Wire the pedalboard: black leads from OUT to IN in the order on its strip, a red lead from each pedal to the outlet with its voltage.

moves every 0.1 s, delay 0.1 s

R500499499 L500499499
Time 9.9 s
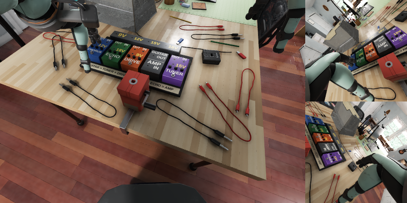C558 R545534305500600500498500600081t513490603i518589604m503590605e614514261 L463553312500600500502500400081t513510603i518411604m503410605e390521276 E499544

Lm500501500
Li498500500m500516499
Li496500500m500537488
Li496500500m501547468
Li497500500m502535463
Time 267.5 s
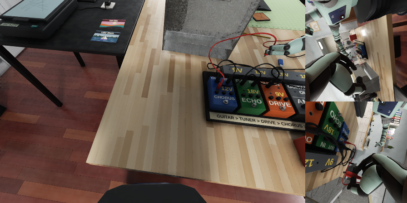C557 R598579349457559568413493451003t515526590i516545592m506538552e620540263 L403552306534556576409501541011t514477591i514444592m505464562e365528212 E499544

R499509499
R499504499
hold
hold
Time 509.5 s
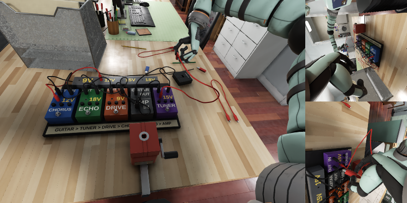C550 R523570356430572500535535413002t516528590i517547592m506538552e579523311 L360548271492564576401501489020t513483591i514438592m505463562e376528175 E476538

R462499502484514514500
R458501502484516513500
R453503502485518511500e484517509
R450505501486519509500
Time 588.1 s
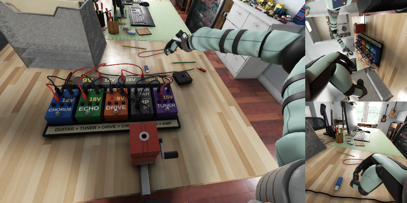C550 R521587394436577502503500600000t513535588i516542590m506537555e588535310 L360548271492564576401501489020t513483591i514438592m505463562e376528174 E476538

R525467472t502505496i501495496m500500498
R525470469t501500499i501500499m500500498
R526471468t501497501i501502501m500501498
R526471468i500502501m500501501
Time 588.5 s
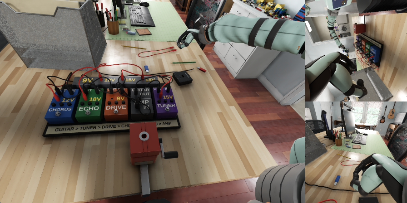C550 R531573383436576502503499600000t514534588i517542589m506537552e601527298 L360548271492564576401501489020t513483591i514438592m505463562e376528175 E476538

R526470468m500500503
R526470468t502509495i502492494m500499504
R526471468t504519487i504483486
R525471469t499499502i500502503m499499508
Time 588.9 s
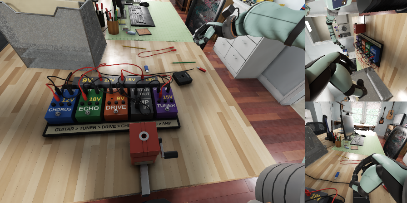C550 R544559368436576503503499600000t515534588i516542589m506537555e615527280 L360548271492564576401501489020t513483591i514438592m505463562e376528175 E476538

R522474473t499499502i500503503
R519478477
R514484484t500498500i500502500m500501501
R508490490t502509493i502492493m500500498
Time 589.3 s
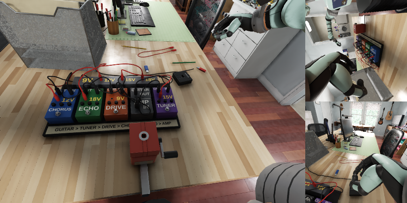C550 R552550358436577502503499600000t514533590i516545592m505536562e619528271 L360548271492564576401501489020t513483591i514438592m505463562e375528175 E476538

R504495495t504518486i504483485
Rt505521482i506481482m500500497
R500498499t503517487i504485488m500500497
Rt503514491i504488492
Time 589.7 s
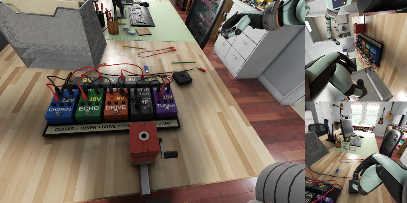C550 R554548355436577502502500600000t515535588i516543589m505536559e620529268 L360548271492564576401501489020t513483591i514438592m505463562e375528175 E476538

Rt502509494i503492495m500500497 B499499500
Rt501505496i502496497 B493493501
Rt501500499i501500500m500500497 B481484503
Rt500497501i500504502 B471475504
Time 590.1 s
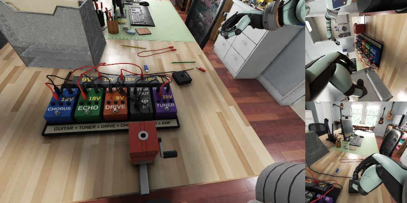C550 R555547355436577501502500600000t515535588i518543589m505536556e621529268 L361549271492565576401501489020t513483591i514438592m505463562e376528175 E476538

Rm500501498 B468471504
Ri499502501m500501500 B472474503
Rt501508495i501491494m500501502 B481483502
Rt503518487i503482486m500500502 B492493501
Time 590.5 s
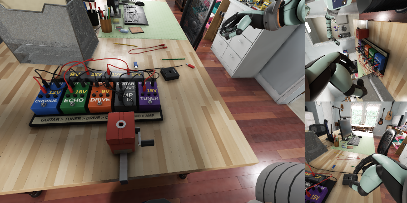C550 R554547356435576502502499600000t515532589i517546591m505537554e616529270 L360546271491564577401500489020t513483591i514438592m505463562e371528177 E476538

Rt504522483i505481483m501500500 B495493502
Rt503518486i504484487m500500498 B491483503
Rt503515490i504487491 B484472504
Rt502510493i503491494m500500498 B477463505
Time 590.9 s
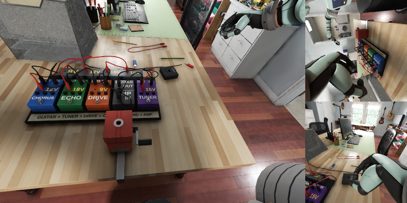C550 R555547355437577502502500600000t515535588i516543589m505537554e624529267 L361549271493565576401502489020t513483591i514438592m505463562e379528174 E476538

Rt501506496i501494497m500500498 B472455506
Rt500501498i501499499m500500498 B470450507
Rt500497501i500503502m500501498 B468448508
Rm500501500 B468447508
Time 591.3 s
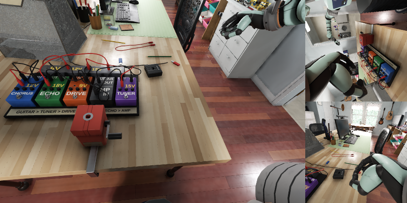C550 R554548355435576502502500600000t515534588i517543589m505537552e616529269 L360547271492564576401500489020t513483591i514438592m505463562e371528176 E476538

Rm500500503 B468447507
Rt501507496i501493496m500499504 B470451507
Rt503517489i504484488 B473456506
Rt504522482i505480481m500500501 B478463505
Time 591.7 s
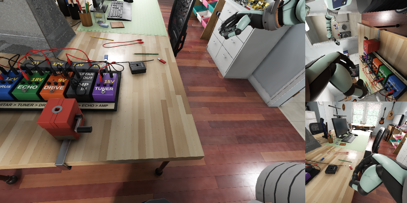C550 R554548355435576502502500600000t515535588i517543589m505537555e619529269 L360547271492564576401500489020t513483591i514438592m505463562e374528175 E476538

Rt504518487i504484486m500500498 B483472504
Rt503514490i504487490 B489482503
Rt502510493i503491493m500500498 B495492501
Rt501505496i501494496m500500498 B499495500
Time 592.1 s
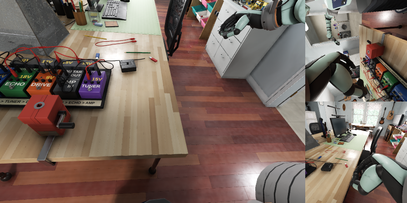C550 R553548356435576502502500600000t514535588i516543590m505537553e618529269 L360548272492564576401500489020t513483591i514438592m505463562e373528176 E476538

Rt501501499i501499499m500500498 B500491501
Rt500496501i500503501m500501498 B499482503
Rm500501501 B499473504
Rm500500503 B498466504
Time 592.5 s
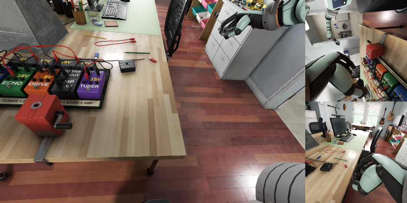C550 R555547355436577502502500600000t515533588i517545590m505538551e621529268 L361549271492564576401501489020t513483591i514438592m505463562e376528175 E476538

Rt501508496i501493496m500499505 B497459505
Rt503518489i503484488m500499503 B497453506
Rt504522483i503480482m500500501 B497447507
Rt504517487i502485488m500500498 B497442507
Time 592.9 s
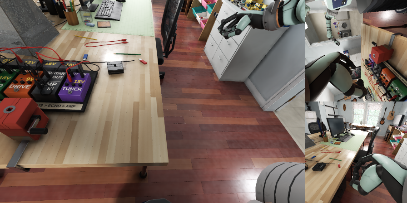C550 R554547355436577502502500600000t514535588i518543589m505537555e618529268 L360548271492564576401501489020t513483591i514438592m505463562e373528175 E476538

Rt504513491i503487491 B497438507
Rt503509494i502491494m500500498 B496435508
Rt503505496i502495496m500500498 B496433509
Rt502500499i501499499m500500498 B496431509
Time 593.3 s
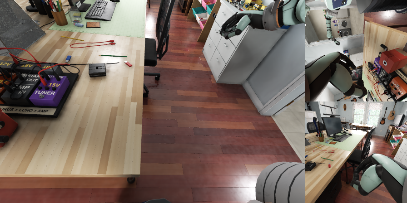C550 R554548355436577502502500600000t513535588i516543590m505537553e617529267 L360548271492564576401501489020t513483591i514438592m505463562e372528174 E476538

Rt501496501i500503501m500500498 B496430508
Rm500501500 B496431508
Rm500500503 B496433508
Rt502508496i501493496m500500504 B496435508
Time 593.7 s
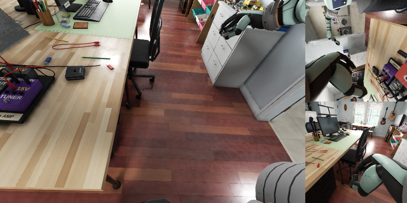C550 R554548355436576502502500600000t514532589i516545590m506537552e616529267 L360548271492564576401501489020t513483591i514438592m505463562e371528174 E476538

Rt503518489i504484488 B496438508
Rt505522483i505481482m500500501 B497443508
Rt504518487i504484487m500500498 B497447507
Rt503514491i504487491 B497453506
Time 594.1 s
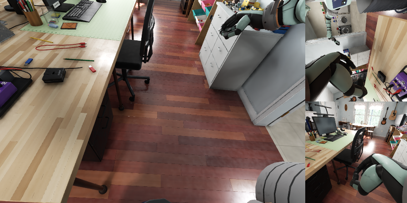C550 R554548355436576502502500600000t514535588i516543589m506537555e617529267 L360548271492564576401500489020t513483591i514438592m505463562e372528174 E476538

Rt502510494i503491494m500500498 B498460505
Rt502505496i502495496m500500498 B498467504
Rt501500499i501499499m500500498 B498473503
Rt500496501i500503501m500501498 B499481502
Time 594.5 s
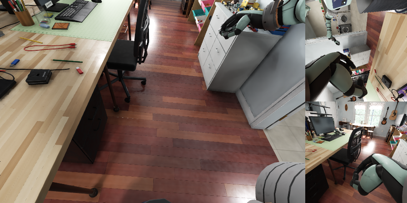C550 R554548355436576502502500600000t514535588i516543590m506537552e619529268 L360548271492564576401500489020t513483591i514438592m505463562e375528175 E476538

Rm500501501 B500490501
Rm500500503 B501497501
Rt502507496i502494496m500499505 B507498501
Rt503517489i504485488 B516496502
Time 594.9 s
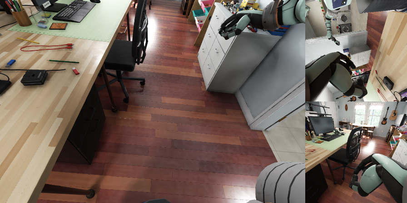C550 R554547355436577502502500600000t514533588i518544590m506537554e620529270 L360548271492564576401501489020t513483591i514438592m505463562e375528176 E476538

Rt505523483i504480482m500500501 B525493503
Rt504518487i502484488m500500498 B533490504
Rt504514491i503487491 B541488505
Rt503510493i503491493m500500498 B549486505
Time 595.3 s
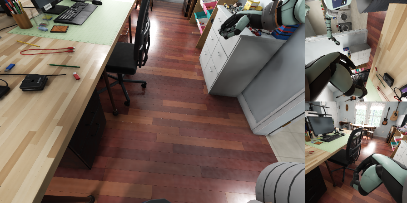C550 R554548356436577502502500600000t513535588i516542590m506537554e620529267 L360548272492564576401501489020t513483591i514438592m505463562e375528174 E476538

Rt503506496i502494496m500500498 B555484506
Rt502501499i501499499m500500498 B559483507
Rt501497501i500503501m500500498 B562483508
Rt501497501m500501500 B564482508
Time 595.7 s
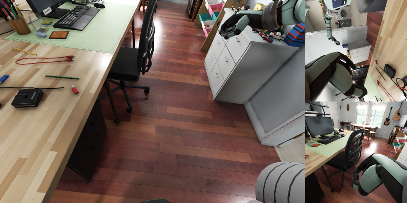C550 R554548356436577502502500600000t514534588i516543590m506537552e621529265 L360548272492564576401501489020t513483591i514438592m505463562e376528173 E476538

Ri500502501m500500502 B565481507
Rt502507496i502494496m500500504 B564482507
Rt503517489i504485488 B562483507
Rt505522483i504480482m500500501 B559483507
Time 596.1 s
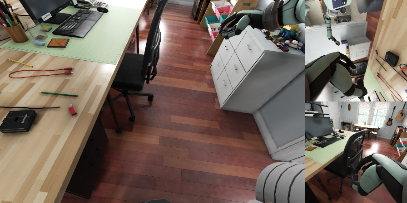C550 R554548355436577502502500600000t515535588i519542589m506537555e620529268 L360548271492564576401501489020t513483591i514438592m505463562e375528174 E476538

Rt504518486i502484487m500500498 B555484507
Rt504514490i503487490 B549486506
Rt503510493i503491493m500500498 B542488505
Rt503505496i502494496m500500498 B534490504
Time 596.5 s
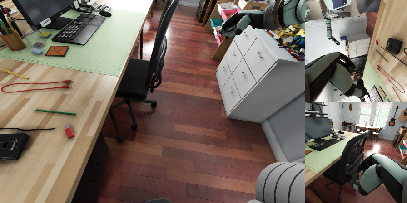C550 R554548355436577501502500600000t513535588i516543590m506537553e621529265 L360548271492565576401501489020t513483591i514438592m505463562e376528172 E476538

Rt502501499i502499499m500500498 B526493503
Rt501496501i500503501m500501498 B517495502
Rm500501501
Ri500502501m500500503
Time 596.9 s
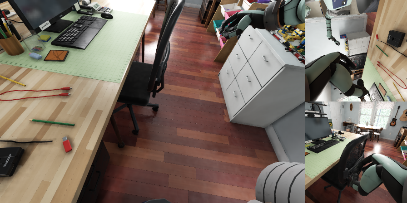C550 R555548354436577501502500600000t514532588i517545590m506538551e621529266 L361548271492565576401501489020t513483591i514438592m505463562e376528173 E476538

Rt501507496i501494496m500499505
Rt503517489i503485488
Rt505523483i504480482m500500501
Rt504518487i503484487m500500498
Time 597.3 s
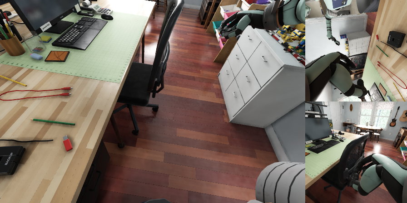C550 R554547355436577502502500600000t514535587i517543589m506537556e620529269 L360548271492564576401501489020t513483591i514438592m505463562e375528176 E476538

Rt503514490i503487490
Rt503510493i503490493m500500498
Rt502506496i502494496m500500498
Rt501501499i501498499m500500498
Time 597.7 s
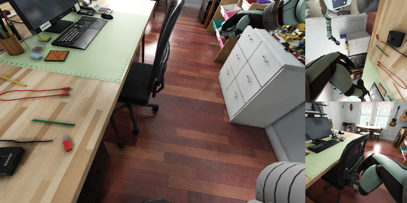C550 R554548355436577502502500600000t513535588i516543590m506537553e620529268 L360548271492564576401501489020t513483591i514438592m505463562e375528175 E476538

Rt501497501i501503501m500500498 E501500
Rt501497501m500501500 E514500
Ri500502501m500500502 E541500
Ri500500501m500500504 E575500
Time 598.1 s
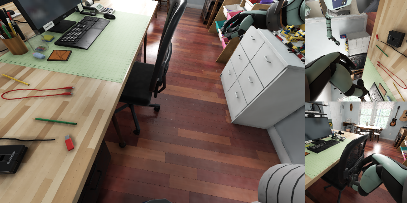C550 R558548353436577504505500600000t514533589i517545590m506538552e621529265 L362548275494564576400501492020t513483591i514438592m505463562e374528179 E477538

Rt500501500 E603500
Ri500498500m500500503 E616500
E611500
E587500
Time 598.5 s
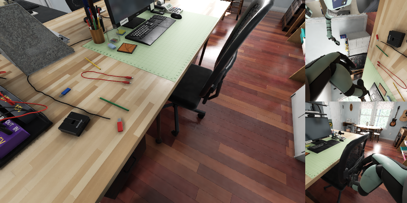C552 R610547310445577533551500586000t514533589i517544591m506537556e626528203 L400547332530564570408501539020t513483591i514438592m505463562e366527240 E506538

Rt501501501 E553500
hold
Ri500499499
Rt500502500i499498499
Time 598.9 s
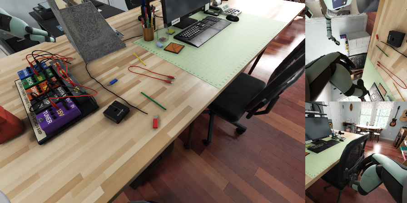C551 R624547289451577542565500576000t515533590i517544591m506537557e620528180 L420547347542564564416501554020t513483591i514438592m505463562e371527263 E516538

hold
hold
hold
L503495500498498499500t500503500i500497500
L507491502495496499500t499508501i499491501
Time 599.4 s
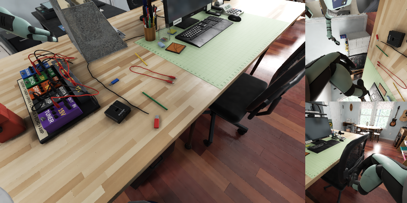C551 R624547289451577542565500576000t514534590i516544591m506537557e620528180 L421547347542564564416501555020t513483591i514438592m505463562e371527263 E516538

L514485505491494498500t499513506i499486507
L520481509488491496500t499511507
L525479512484487495500t500507505
L529478513481485495500
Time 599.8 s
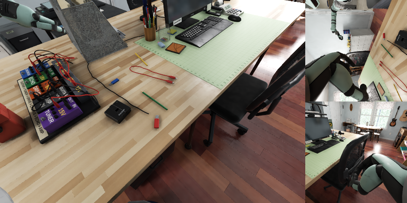C551 R624547289451577542566500576000t514534590i516544591m506537557e620528180 L427542350539571559412510546038t512495596i512425598m505463562e374524268 E516538

L531481513481485494500
L531486513481485494500
L530492514480485494500
L529498514480485494500
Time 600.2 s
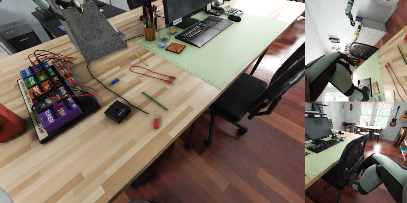C551 R624547289451577542566500576000t514534590i516544591m506537557e619528180 L440535356533584543406527519041t513497598i513424599m505463562e381517276 E516538

L529503514480484494500
L529508514481484494500e521490518
L530514514481485494500
L529519514481485494500
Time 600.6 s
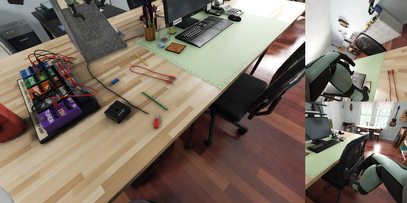C551 R624547288451577542566500576000t514534590i516544591m506537557e619528180 L453537362533592523408536487041t513497598i513424599m505463562e390512284 E516538

L529525515480485494500
L529530515480484494500
L528535514481484495500
L527539513481485495500
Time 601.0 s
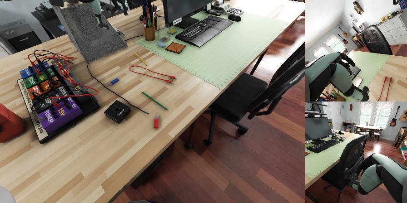C551 R624547288451577542566500576000t514534590i516544591m506537557e619528179 L467547368537593502418534455041t513497598i513424599m505463562e400512292 E516538

L526543513482486494500
L525545513483486494500
L523547512483487495500
L522548511484488496500
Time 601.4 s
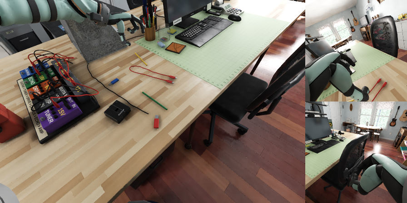C551 R624547288451577542566500576000t514534590i516544591m506537557e619528179 L479566374546588485433524430041t513497598i513424599m505463562e410518302 E516538

L521549510485488496500
L519549509486488496500
L516548508489490496500
L513546506491492497500
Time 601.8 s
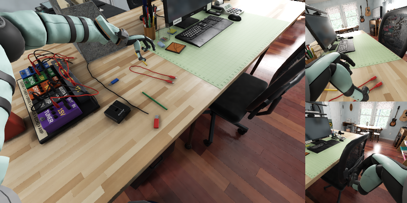C551 R624547288451577542566500576000t514534590i516544591m506537557e619528179 L490587378555579474447508415041t513497598i513424599m505463562e421530310 E516538

L509538504493494498500
L504529501496496499500
L501518500
L499510499
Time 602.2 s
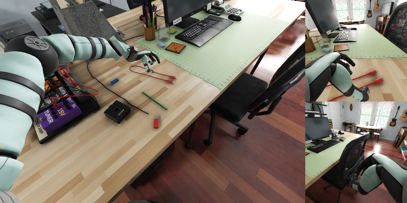C551 R624547288451577542565500576000t514534590i516544591m506537557e619528179 L494605380560574470455500411041t513497598i513424599m505463562e427542313 E516538

L499504498
hold
hold
hold
hold
